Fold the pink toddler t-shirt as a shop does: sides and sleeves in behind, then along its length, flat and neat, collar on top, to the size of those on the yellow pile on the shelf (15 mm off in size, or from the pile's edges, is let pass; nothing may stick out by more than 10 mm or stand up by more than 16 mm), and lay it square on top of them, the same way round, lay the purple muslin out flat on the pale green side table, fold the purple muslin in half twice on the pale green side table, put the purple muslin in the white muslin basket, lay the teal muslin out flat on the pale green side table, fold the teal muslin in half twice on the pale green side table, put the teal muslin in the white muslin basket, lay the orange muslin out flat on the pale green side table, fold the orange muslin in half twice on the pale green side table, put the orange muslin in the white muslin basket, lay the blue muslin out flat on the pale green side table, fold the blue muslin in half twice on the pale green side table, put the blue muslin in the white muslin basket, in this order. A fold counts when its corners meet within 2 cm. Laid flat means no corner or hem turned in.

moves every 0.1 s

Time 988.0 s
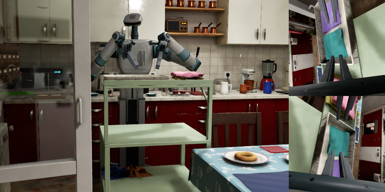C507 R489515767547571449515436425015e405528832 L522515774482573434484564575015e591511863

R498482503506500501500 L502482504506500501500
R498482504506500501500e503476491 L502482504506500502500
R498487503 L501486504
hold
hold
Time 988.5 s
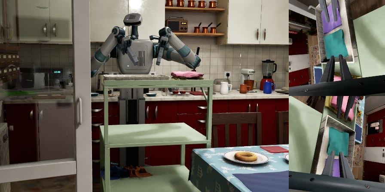C507 R488510768547575453516441421015e406521829 L523510774481577439483559579015e590506861

hold
hold
R487502514503503497513e482504504 L498505519501500500525
R475505527506506493500e464509510 L495510537502500500500
R464508539508508490500 L493515553503500500500
R460508543509509488500e448518521 L492515558503500500500
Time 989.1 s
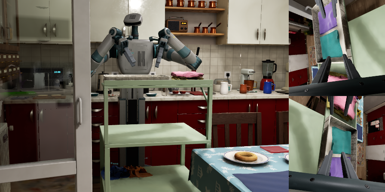C507 R482511773548574454509444418028e398523831 L522513783481578440483558580040e592508863

R460510544509509488500e445517524 L492516559504500500500
R461513542510510487500 L494519557e517508513
R465523537510510487500 L494530553503501500500e520508516
R470533531511511486500 L495543549503501500500e521517520
R474541527512511485500 L495553547
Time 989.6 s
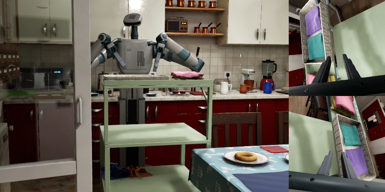C507 R467519789555571456487455412028e378533843 L519522804481579442483555582040e599513869

R476544525512512485500 L495556545
R476545524512512485500 L494557545
R476545524511512485500 L494557545502500500500
R475545524511512485500 L494557545
R477544524511511486500 L495556544
